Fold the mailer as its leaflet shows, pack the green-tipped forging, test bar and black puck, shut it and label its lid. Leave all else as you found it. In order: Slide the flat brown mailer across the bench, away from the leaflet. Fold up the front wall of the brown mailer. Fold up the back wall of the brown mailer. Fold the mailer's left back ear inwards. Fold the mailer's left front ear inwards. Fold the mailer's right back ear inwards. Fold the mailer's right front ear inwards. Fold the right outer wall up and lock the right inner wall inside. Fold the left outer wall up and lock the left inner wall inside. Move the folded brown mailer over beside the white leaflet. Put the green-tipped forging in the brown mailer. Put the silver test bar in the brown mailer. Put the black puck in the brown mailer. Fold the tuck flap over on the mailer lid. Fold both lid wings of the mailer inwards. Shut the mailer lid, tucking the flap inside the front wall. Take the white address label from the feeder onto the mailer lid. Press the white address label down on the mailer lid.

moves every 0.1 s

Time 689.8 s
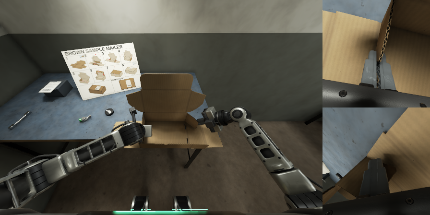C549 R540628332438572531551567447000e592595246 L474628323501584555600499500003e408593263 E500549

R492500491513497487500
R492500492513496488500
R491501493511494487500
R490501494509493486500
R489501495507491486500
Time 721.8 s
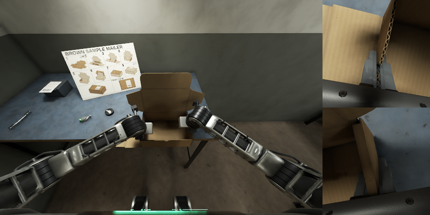C549 R531631329499592539600500501021e587592264 L474630323500590544600500501003e411593266 E500549

hold
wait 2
R501501500
R501499500
R500499500
hold
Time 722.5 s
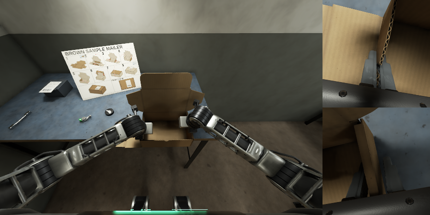C549 R531630329500592539600500501024e587592264 L474630323500590544600500501003e411593266 E500549

hold
R500501501
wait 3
R500502501499500500493
hold
R500502501
R500502501500500500483
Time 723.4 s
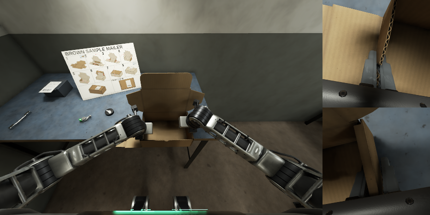C549 R531630329500592539600500501017e587592264 L474630323500590544600500501003e411593266 E500549

hold
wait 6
L500505500
L500498500499500500517
L500479500496500500500
L499458500493500500500
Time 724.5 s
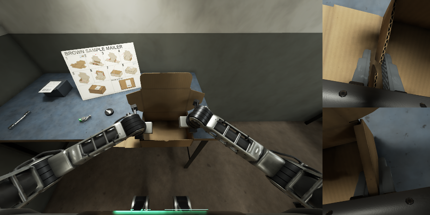C549 R531630329499592539600500501009e587592264 L474627322500591542600500502020e412593267 E500549

L495454498491500497500e501488520
L489461495490498493500
L481477492491496488500
L477493489492495485494
L474501488493494484500
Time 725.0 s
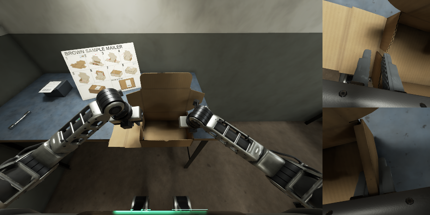C549 R531630329499592539600500501009e587592264 L467610319514595527598484507014e405589267 E500549

L474501488493494483495
L474503488493494483500
L474506488493494484493
L474509489493494484500
L474512490494494483500
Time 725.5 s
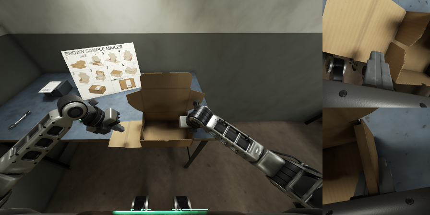C549 R531630329499592539600500501009e587592264 L452613312541590518587456522000e390585247 E500549

L473515490494494483500
L473518490494494483500
L473521491494494483500
L473522492494494483500
L474522492494494483500
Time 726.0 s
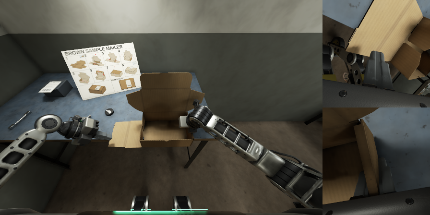C549 R531630329499592539600500501009e587592264 L438622307566574515566434537000e386582229 E500549

L475524491494494484500
L481532492495495486500
L491538495496497489500
L507530500
L520514503
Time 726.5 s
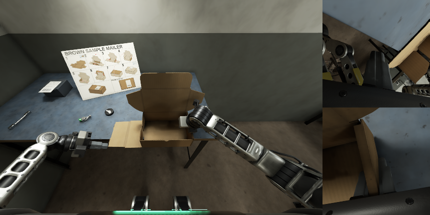C549 R531630329500592539600500501009e587592263 L431638304580558515546424547000e392588227 E500549

L518489503501500501500
L510468501502501501500
L508459500507505501500
L512459500511508502500
L517461501513510502500e496496500
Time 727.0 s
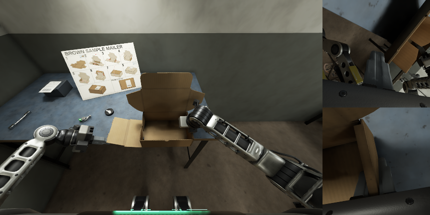C549 R531630329499592539600500502009e587592264 L438624305580559515551422536000e390586225 E500549

L521464502513510503500e498499504
L523473508514509505500
L523481515514508507519
L525488522513506507500
L527493527512502508526
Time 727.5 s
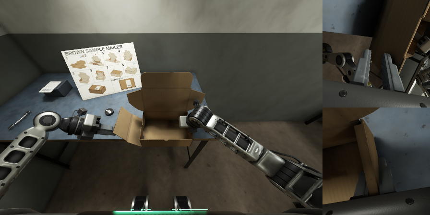C549 R531630329500592539600500500009e587592264 L450610311576563518563422507019e389586232 E500549

L529496528511497508500
L529497526510493506516
L529497521508493504500
L528497517505495503505
L526499512
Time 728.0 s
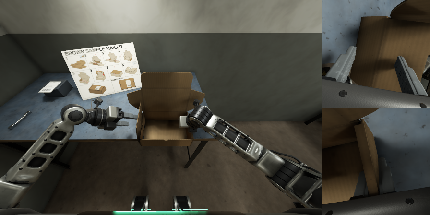C549 R531630329500592539600500500009e587592264 L466608323567566534571429500064e397592243 E500549

L525502507501499501500
L524506503500499503500
L523509501500499506487
L516509500500500512500
L507508500499500517500
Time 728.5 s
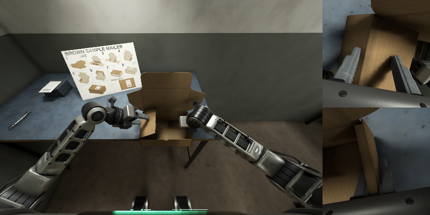C549 R532630329500592539600500501009e587592264 L477611325559573536578437500051e405596251 E500549

L503507500499500519500
L502508500499500519496
L501510500499500520500
L501512500499500519500
L500513499499501516500
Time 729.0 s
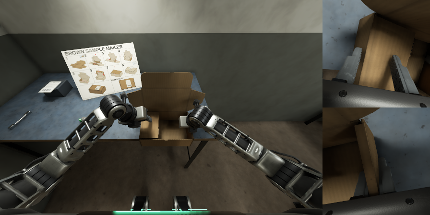C549 R532630329500592539600500501009e587592264 L478614325529589535595468501047e412595263 E500549

L499511499499501512497
L499506499500500507500
L499503500
hold
hold
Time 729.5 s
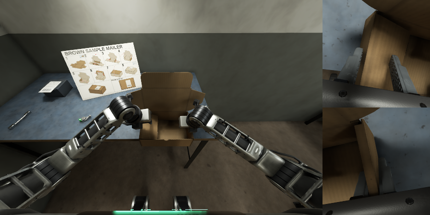C549 R532630329500592539600500501009e587592264 L478617325519592536598479501044e414595266 E500549

L498505502500500504500
L497508504501500507495
L496511506502500509500
L496513506502499510495
L497515505501499509500
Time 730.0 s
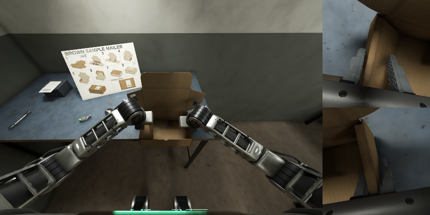C549 R531630329500592539600500500009e587592264 L477621327506592538600493501036e417595268 E500549

L498516505501500505500
L499516504501500504500
L499515503
L500513503500500503500
L499510503
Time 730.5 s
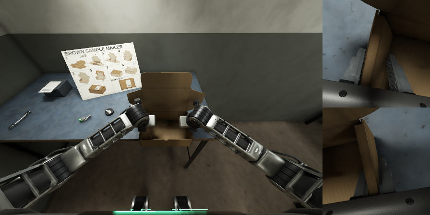C549 R531630329500592539600500500009e587592264 L477628329500592539600499501035e419595268 E500549

L497505502
L495502501501500501491
L494500500
L494500500500500500490
L493501501500499501490
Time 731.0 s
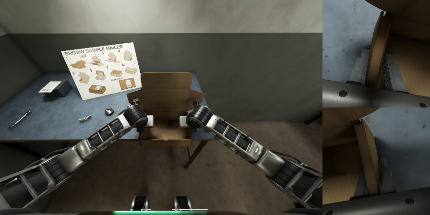C549 R531630329500592539600500501009e587592264 L475629329502592539600498501023e417595267 E500549

L493502500
L494501501500500502495
L495501501
hold
L497501501500499502491
